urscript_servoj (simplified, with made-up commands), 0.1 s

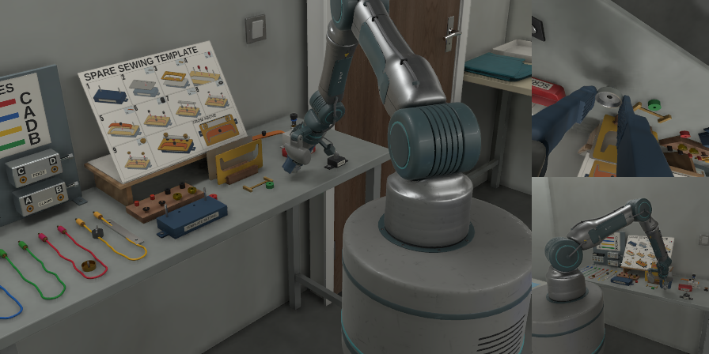R joints 18 60 90 79 20 -114, 717 -137 42, 49 19 -85, -38 93 0, 38. Torso joints 318. Camera -683 747 832, 78 -45 -44, -52 -86 -4
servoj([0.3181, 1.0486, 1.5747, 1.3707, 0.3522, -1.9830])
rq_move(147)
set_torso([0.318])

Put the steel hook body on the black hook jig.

servoj([0.3566, 1.0085, 1.5711, 1.2636, 0.3527, -1.8481])
rq_move(254)
